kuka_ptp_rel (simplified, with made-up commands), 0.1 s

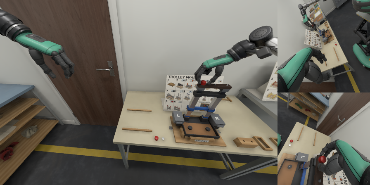R joints 90 55 -69 72 112 -85 -53, 548 -288 1123, 0 0 -100, 32 95 0, 26, tips 15 26 124, 24 67 125, 6 67 125, -10 40 66, -21 39 60. L joints 71 69 -31 93 117 -106 -47, 408 334 1211, 0 0 -100, -17 99 0, 38, tips 15 -20 125, 24 -73 125, 7 -74 126, -10 -40 66, -21 -39 60. Torso joints 306. Base. Head 5 35. Camera 117 7 1374, 78 7 -62, 9 -100 -1

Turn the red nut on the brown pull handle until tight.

R: PTP_REL {A1 -0.81, A2 3.19, A3 0.28, A4 5.08, A5 -1.05, A6 4.35, A7 6.73}
R: GRIP(19.6)
R: SET_thumb({thumb_x 0.1, thumb_y 1.7, thumb_z 0.0})
R: SET_index({index_x 0.0, index_y -1.1, index_z 0.0})
R: SET_middle({middle_x 0.0, middle_y -1.4, middle_z 0.1})
L: PTP_REL {A1 -0.04, A2 0.22, A3 0.12, A4 0.52, A5 0.21, A6 0.13, A7 0.31}
